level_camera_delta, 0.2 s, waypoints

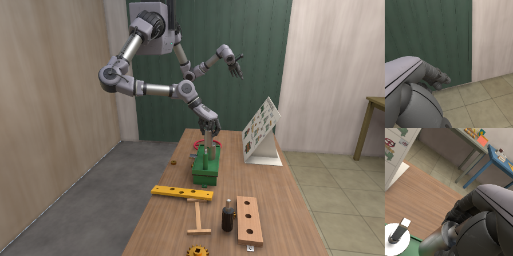R 73 396 963, 0 100 0, 96 0 -30, 31, tips 15 23 124, 22 69 126, 5 69 125, -12 43 56, -28 40 51. L 359 258 1723, 50 86 3, -10 9 -99, 96, tips 15 12 123, 26 -105 124, 5 -106 125, -16 -106 122, -40 -102 103. Base. Camera 1429, 0 36 93, 100 0 0

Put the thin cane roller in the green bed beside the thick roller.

R480565509500513500486t504535487i498479493m500483493r500499501l500499501 L501499501501499500500 B500500500
